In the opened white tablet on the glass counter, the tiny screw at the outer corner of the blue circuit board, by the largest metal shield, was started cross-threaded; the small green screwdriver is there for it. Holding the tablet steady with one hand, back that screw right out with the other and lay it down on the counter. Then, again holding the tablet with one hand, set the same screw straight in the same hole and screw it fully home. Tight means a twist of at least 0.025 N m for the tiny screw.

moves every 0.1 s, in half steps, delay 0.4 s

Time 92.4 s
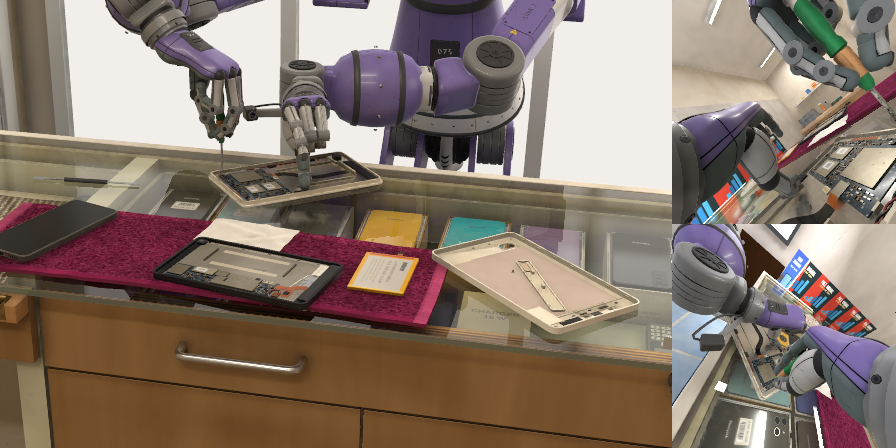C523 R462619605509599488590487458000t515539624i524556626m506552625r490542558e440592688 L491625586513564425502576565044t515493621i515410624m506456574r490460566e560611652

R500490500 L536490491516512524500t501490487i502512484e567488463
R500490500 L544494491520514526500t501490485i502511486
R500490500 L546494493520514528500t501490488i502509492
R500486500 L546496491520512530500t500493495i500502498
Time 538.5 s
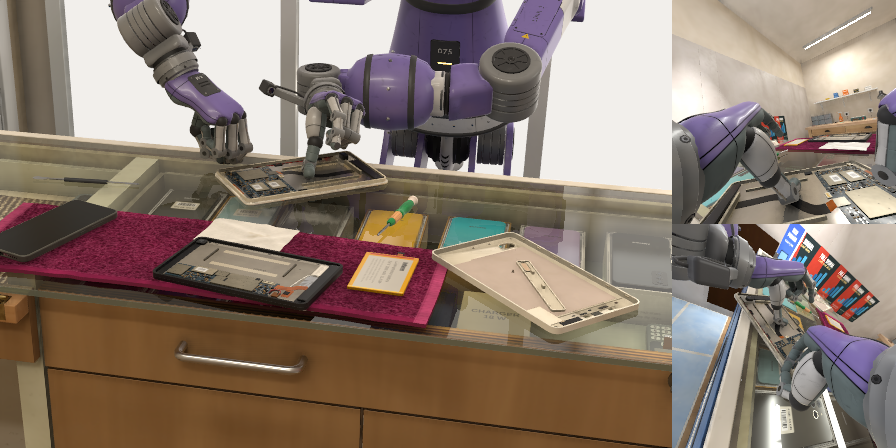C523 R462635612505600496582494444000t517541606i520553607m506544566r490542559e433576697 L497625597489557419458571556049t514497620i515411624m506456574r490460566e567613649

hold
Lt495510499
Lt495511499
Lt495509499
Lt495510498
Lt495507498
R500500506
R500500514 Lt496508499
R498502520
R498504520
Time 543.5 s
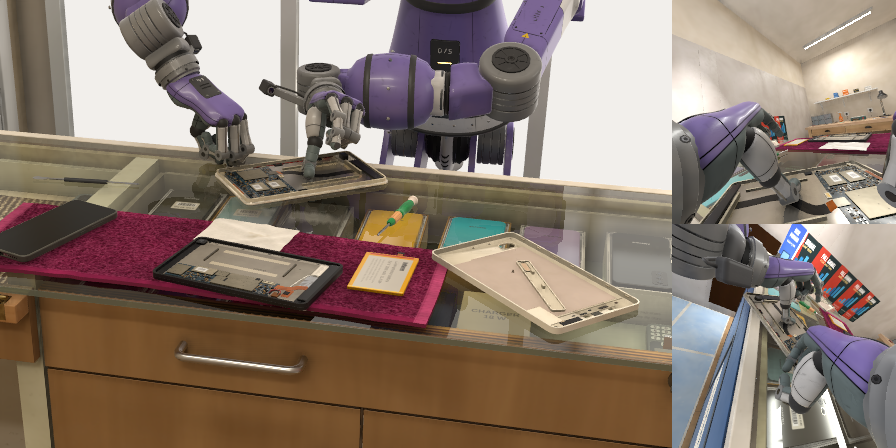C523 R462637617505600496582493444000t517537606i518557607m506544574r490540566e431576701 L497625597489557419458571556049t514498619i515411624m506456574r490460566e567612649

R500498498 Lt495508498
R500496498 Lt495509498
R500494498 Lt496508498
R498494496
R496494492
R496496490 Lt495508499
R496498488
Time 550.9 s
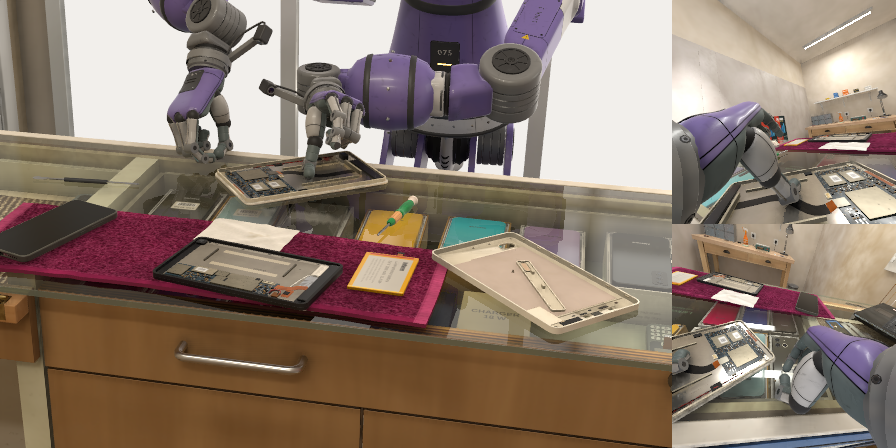C523 R459636616528594480445498416000t517537606i518557607m506544574r490540566e427573713 L497625597489557419458571556049t514498620i515411624m506456574r490460566e567613649

Lt495509499
Lt495510498
Lt496508499
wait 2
R506502502
R512502504
R514504504
R512504504 Lt496511498
R508504502 Lt496508498
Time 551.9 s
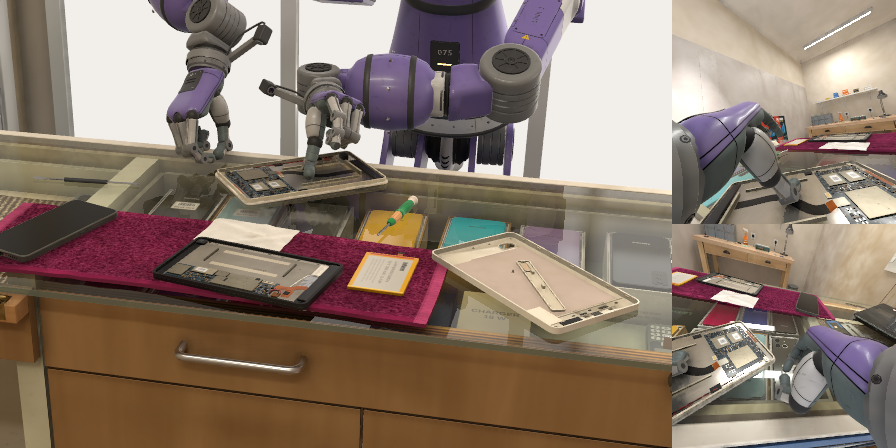C523 R459635616528594480445498416000t517537606i518557607m506544574r490540566e427573713 L497625597489557419458571556049t514498620i515411624m506456574r490460566e567613649

R504506502
R500506500 Lt495508499
R500506500
hold
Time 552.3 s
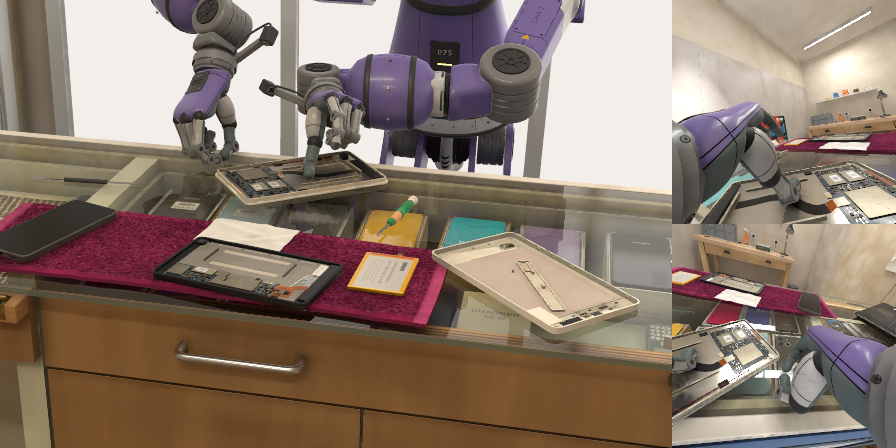C523 R462636617528594480445498416000t517537606i518557607m506544574r490540566e427573712 L497625597489557419458571556049t514498620i515411624m506456574r490460566e567613649

hold
hold
Lt496511498
Lt496508498
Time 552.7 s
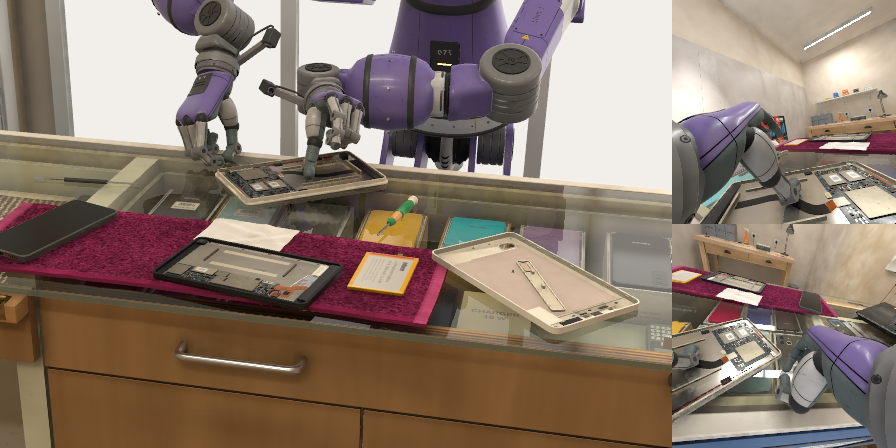C523 R462637617528594480445498416000t517537606i518557607m506544574r490540566e427574712 L497625597489557419458571556049t514498620i515411624m506456574r490460566e567613649

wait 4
Lt495511499
R498502500 Lt496507499
Lt495509499
Lt496510498
R500502498 Lt496507499
Lt496508499
hold
Lt496507499
Lt496508498
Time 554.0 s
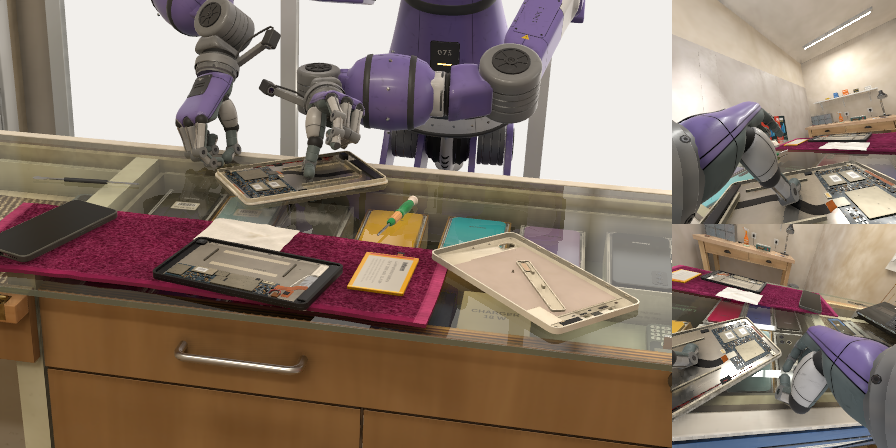C523 R462637617528594480445498416000t517537606i518557607m506544574r490540566e427574712 L497625597489557419458571556049t514498619i515411624m506456574r490460566e567613649

hold
Rt500499501
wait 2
Rt501499501 Lt495510499
R502500500
Lt495509499
hold
Lt496508499
Rt499500500
hold
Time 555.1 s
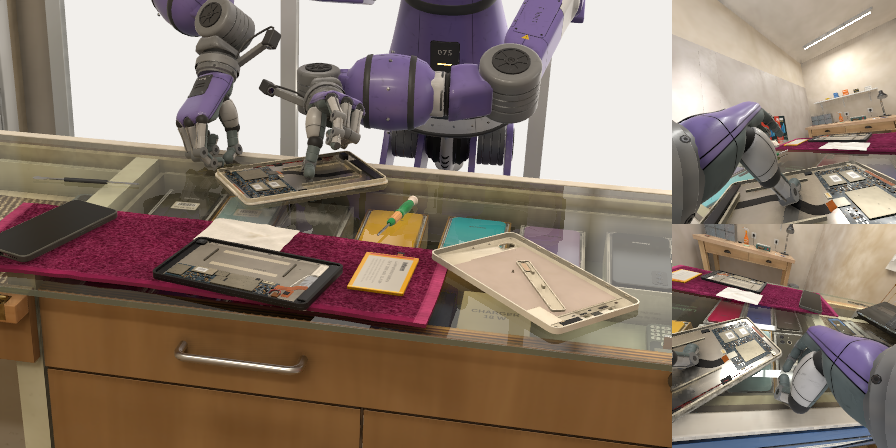C523 R462637617528594480445498416000t518536607i518557607m506544574r490540566e427574712 L497625597489557419458571556050t514498619i515411624m506456574r490460566e567613649

Rt499501499
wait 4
R498502500
hold
hold
hold
R500500498t500499501
hold
hold
hold
Rt500504500i500496500
hold
Rt500504500i500495500
Rt500504500i500496500
Rt500501499i500498499
Rt501503498i501496498m500500497r500500497
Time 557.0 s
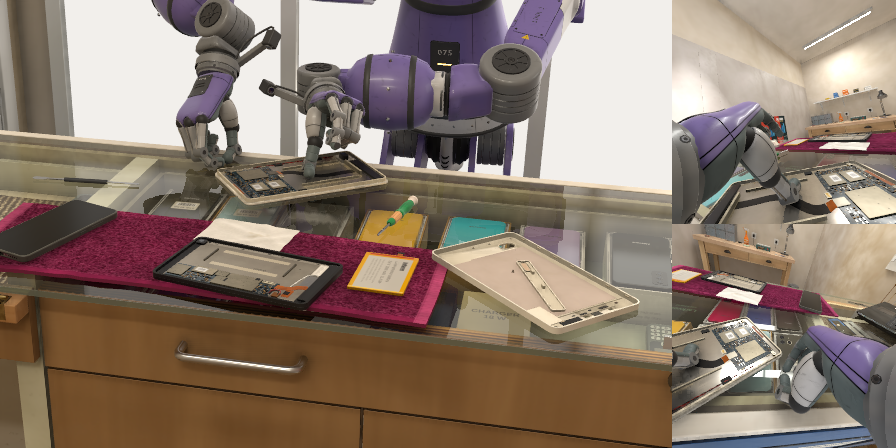C523 R462637617528594480445498416000t517538607i519556608m506544574r490540566e427574712 L497625597489557419458571556049t514498620i515411624m506456574r490460566e567613649

hold
Rt501504498m500500497r500500497
Rm500500497r500500497
Rm500500497r500500497
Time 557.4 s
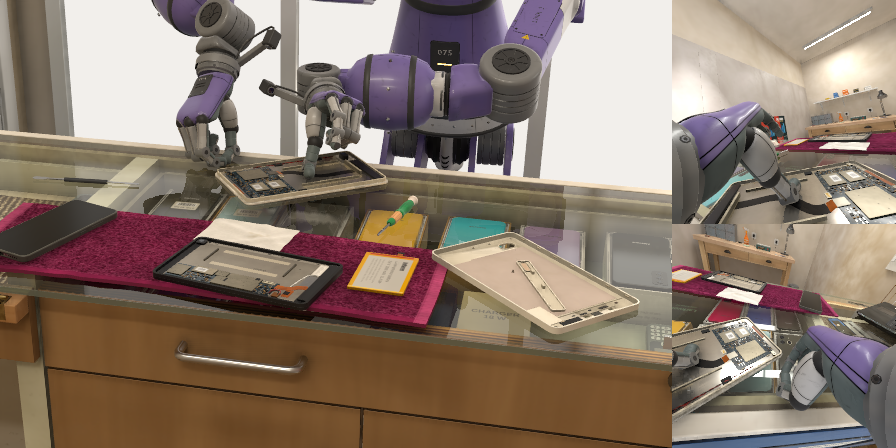C523 R462637617528594480445498416000t517541607i519553608m506544574r490540566e427574712 L497625597489557419458571556049t514498620i515411624m506456574r490460566e567613649

Rm500500497r500500497
Rm500500497r500501497
Rm500500497
Rt500502499i500498499r500501499
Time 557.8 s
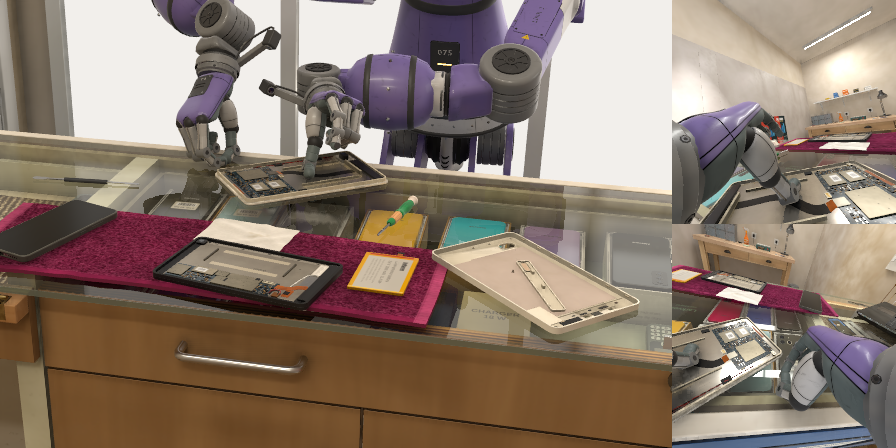C523 R462637617528594480445498416000t518541606i519552608m506544570r490540562e427574712 L497625597489557419458571556049t514498620i515411624m506456574r490460566e567613649

Rm500501500
Rt500501499i500499499m500500501r500500501
Rm500500502
Rr500500502
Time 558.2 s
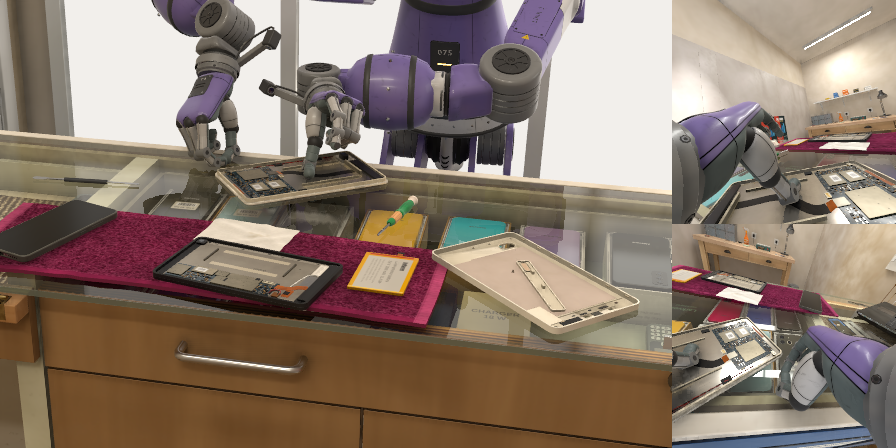C523 R462637617528594480445498416000t518541606i519552608m506544566r490541558e427574712 L497625597489557419458571556049t514498620i515411624m506456574r490460566e567613649

hold
hold
hold
hold
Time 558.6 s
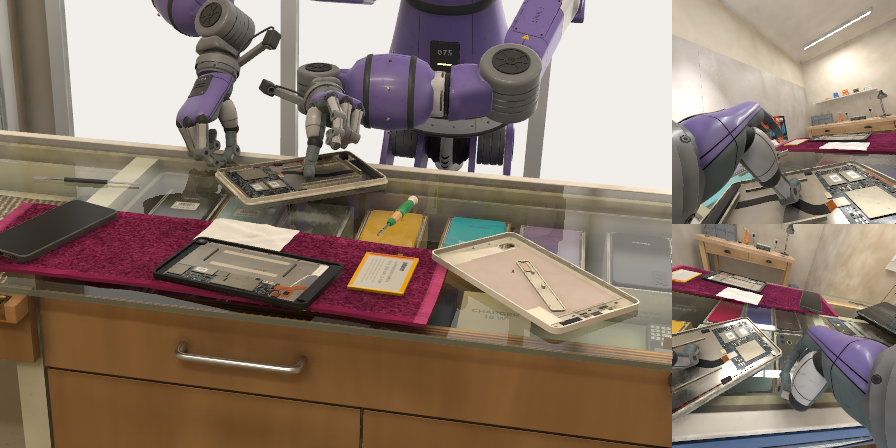C523 R462637617528594480445498416000t517541606i519553608m507544567r490541559e427574712 L497625597489557419458571556049t514498620i515411624m506456574r490460566e567613649

R500498500
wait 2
R500498498
R500496498
R500496498
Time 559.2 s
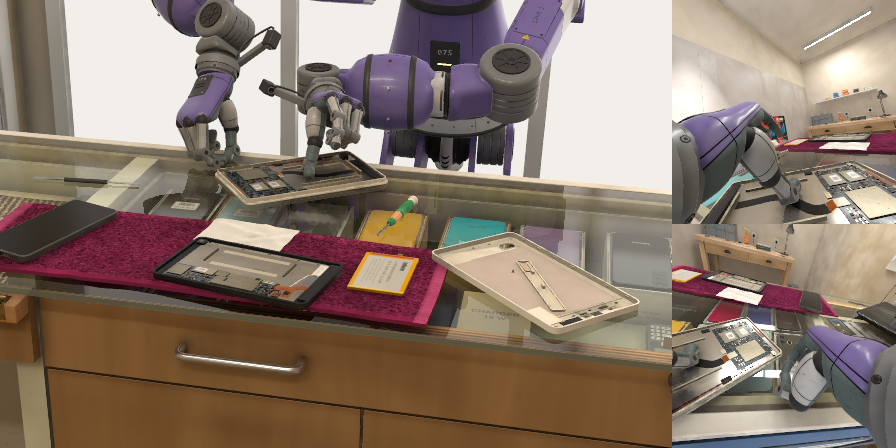C523 R462637617528594480445498416000t517541606i519553607m507544568r490541561e427574712 L497625597489557419458571556049t514498620i515411624m506456574r490460566e567613649

R498496500
R494496502t500502499i500498499
R490496506e498494510
R488498506e498494510
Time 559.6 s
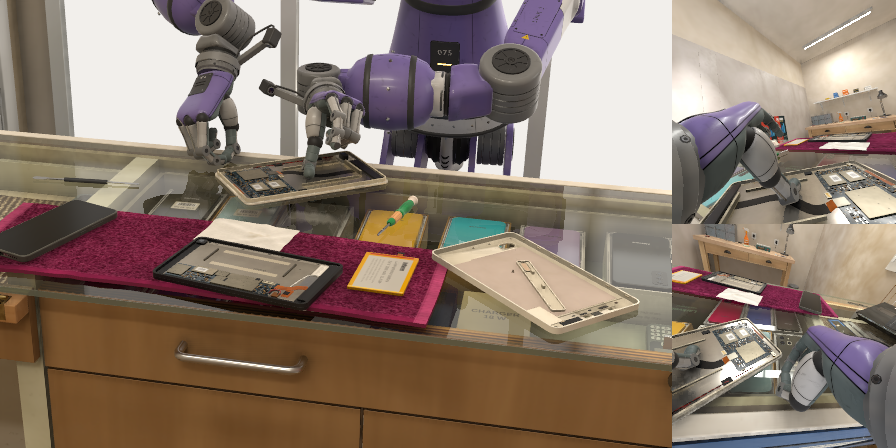C523 R462637617528594480445498416000t517541606i519553607m507544568r490541561e427574712 L497625597489557419458571556049t514498620i515411624m506456574r490460566e567613649

R488498504
R492502502
hold
hold
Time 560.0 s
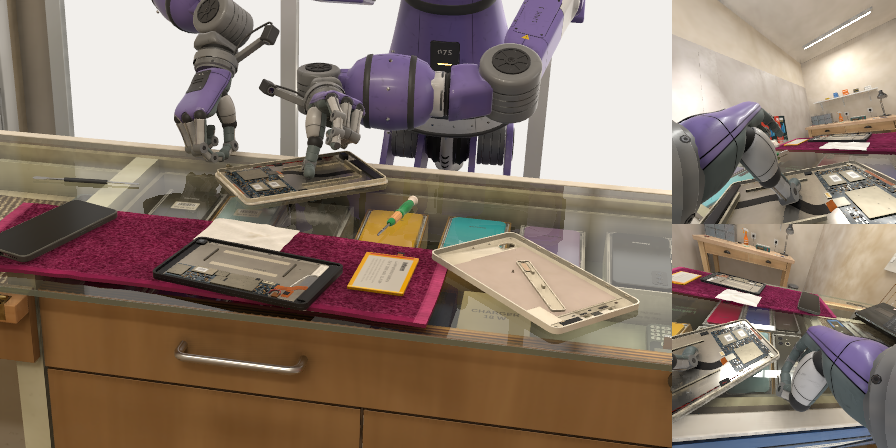C523 R461636617528594480445498416000t517541606i519553607m507544568r490541561e427573713 L497625597489557419458571556049t514498620i515411624m506456574r490460566e568613649

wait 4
R500500498500502502500m500500501
R502500498502504506500t501500500i500501500m500500502r500499502
R506502496504506508500t500498500i499503500m500500505r500499505
R508500496506508510500t500497500m500500505r500499505
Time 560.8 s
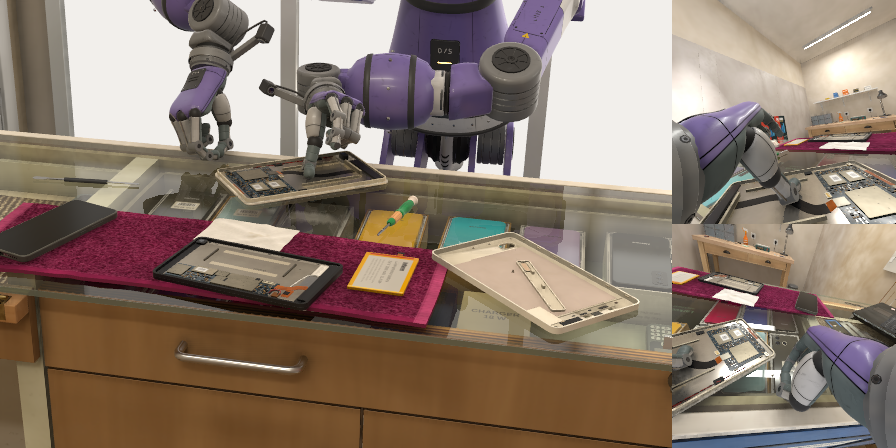C523 R460635618528594480445498416000t517541606i519553607m507544568r490541561e427573714 L497625597489557419458571556049t514498620i515411624m506456574r490460566e567612649

R506500496504508508500i500502500m500500505
R504500496502506506500m500500502
hold
R500500498
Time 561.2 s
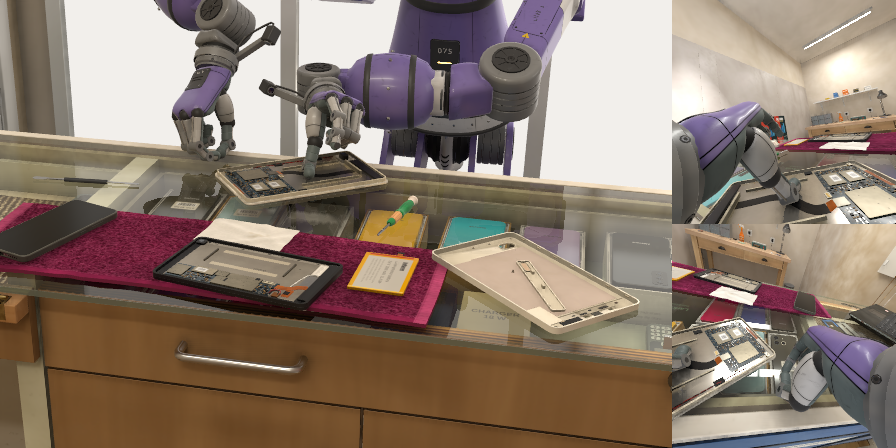C523 R460636618523595481443497418000t518540606i519555608m507544571r490540564e427572712 L497625597489557419458571556049t514498620i515411624m506456574r490460566e568612649

hold
hold
hold
hold
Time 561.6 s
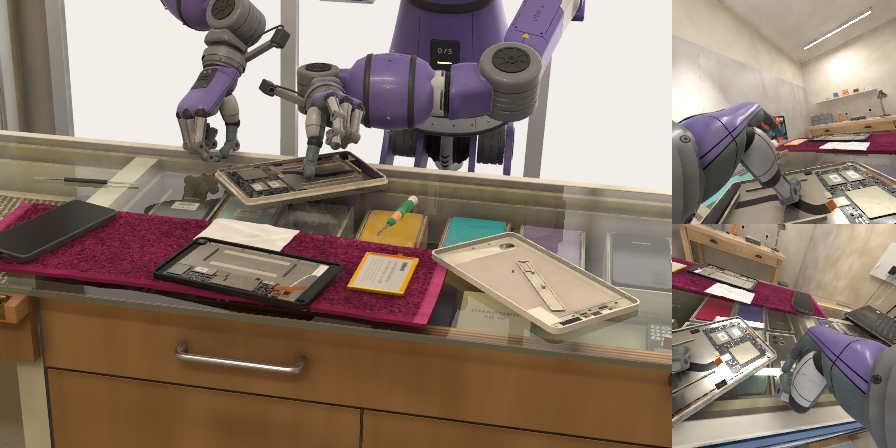C523 R461636617519596481440496420000t517538606i519556608m507543574r490540566e428572709 L497625597489557419458571556049t514498620i515411624m506456574r490460566e567612649

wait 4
R502502500502498500500
R504502498
R504502496500496500500
R504504496500494500500
R504504498500494500500
R506504498500496500500
R506504498500496500500
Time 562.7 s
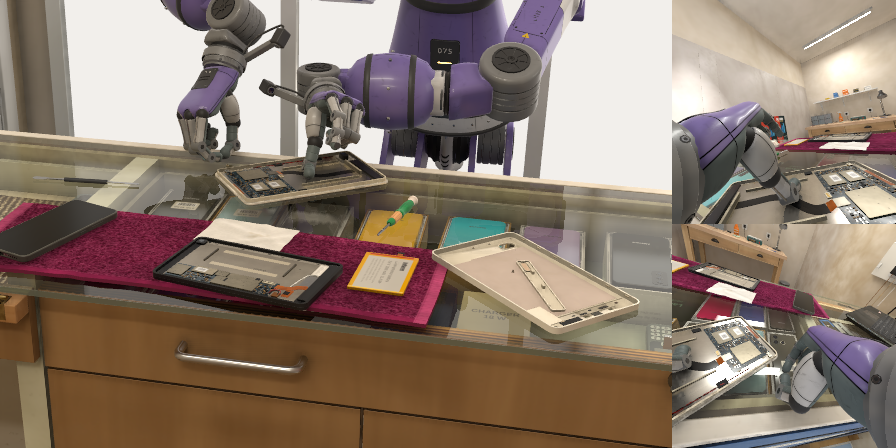C523 R461636617519597482441497420000t517538606i519556608m507544574r490540566e428572709 L497625597489557419458571556049t514498620i515411624m506456574r490460566e568612649

R504502498500496500500
R502502498
R500502498500498500500
hold
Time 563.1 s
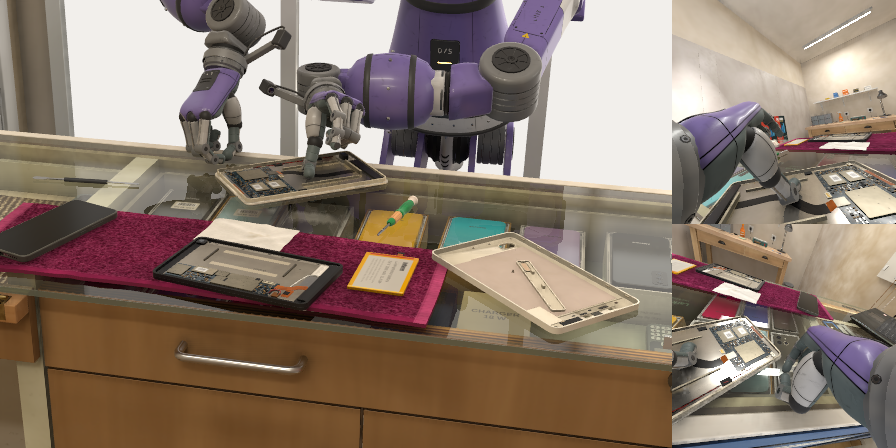C523 R462636617520597483444497418000t517538606i519556608m507544574r490540566e428572708 L497625597489557419458571556049t514498620i515411624m506456574r490460566e568612649

hold
R500500500
hold
hold
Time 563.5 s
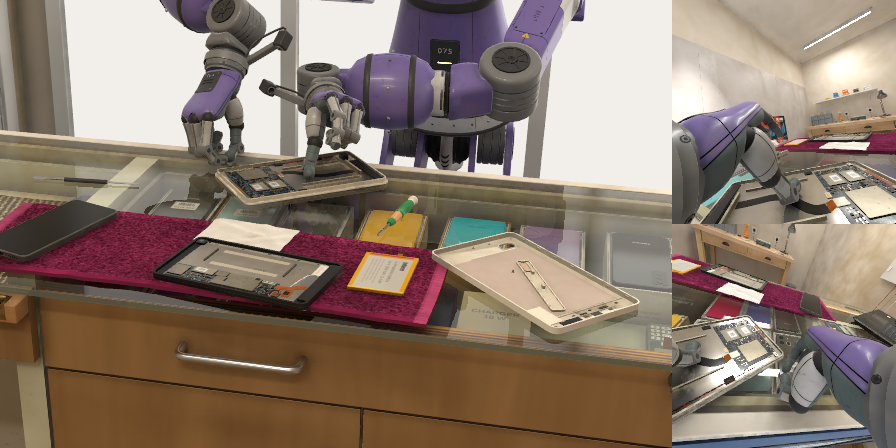C523 R463637616520597483445497416000t517538606i519556608m507544574r490540566e429572708 L497625597489557419458571556049t514498620i515411624m506456574r490460566e567612649

hold
R500502500
R500504500
hold
R500504498
R500504498
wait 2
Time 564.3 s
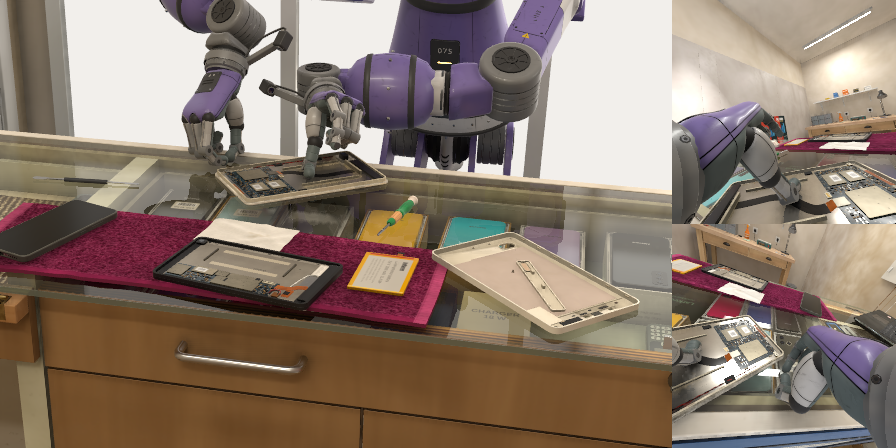C523 R463637617520597483446497416000t517538606i519556608m507543574r490540566e428572708 L497625597489557419458571556049t514498620i515411624m506456574r490460566e568612649

hold
hold
hold
hold
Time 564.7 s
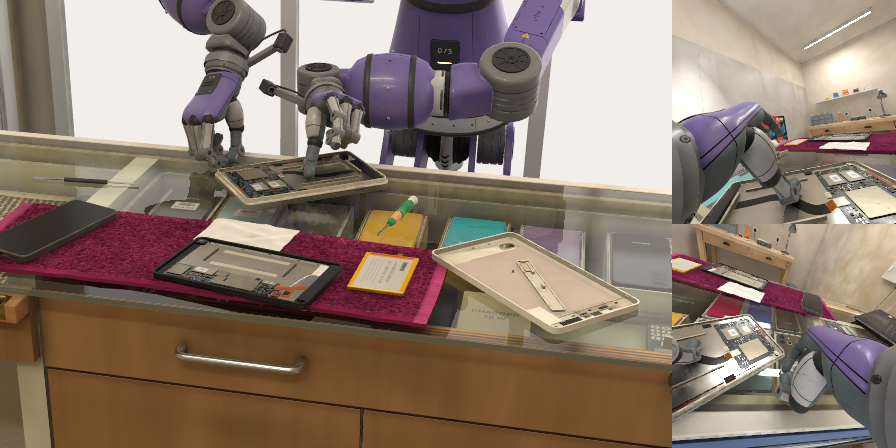C523 R463637617520597483446497416000t517538606i519556608m507544574r490540566e429572708 L497625597489557419458571556049t514498620i515411624m506456574r490460566e568612649

hold
hold
R500502500
hold
hold
hold
hold
hold
hold
hold
hold
R498502498
hold
hold
Rt500500501
hold
hold
Rt500499501
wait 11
Rt501498501
hold
Rt500498501
hold
hold
hold
hold
hold
hold
R500500500
Rt499499501
hold
R500500498
Rt499499500
hold
hold
Rt500501500
hold
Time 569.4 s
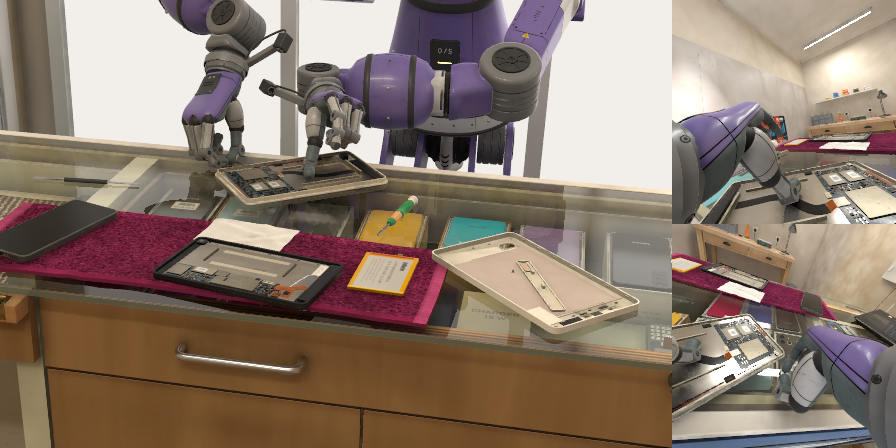C523 R463637616520597483446497416000t517537607i519556608m507543574r490540566e429572708 L497625597489557419458571556049t514498620i515411624m506456574r490460566e567612649

hold
R500498500
hold
R498498498
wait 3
R500500500t500498500i499502500
